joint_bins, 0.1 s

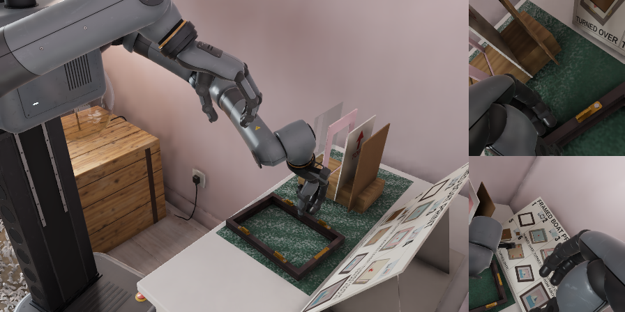R joints 83 56 -52 95 -106 72 -146, 589 -14 367, 10 7 -99, 90 41 12, 40, tips 17 19 124, 26 75 125, 6 75 125, -15 76 121. L joints 55 31 -56 64 41 -92 113, 683 209 35, -7 -24 -97, -27 -93 25, 22, tips 17 -28 124, 25 -66 125, 6 -66 125, -13 -40 67. Torso joints 657. Base. Camera 906 -543 666, -42 73 -53, 86 51 2

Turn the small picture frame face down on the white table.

128 128 128 128 128 128 128 106 128 128 128 128 128 128 128 128 128 128 128 128 128 126 127 125 128 130 128 37 128 128 128 128 130 128 128 130 128 128 128 128 128 128 128 128
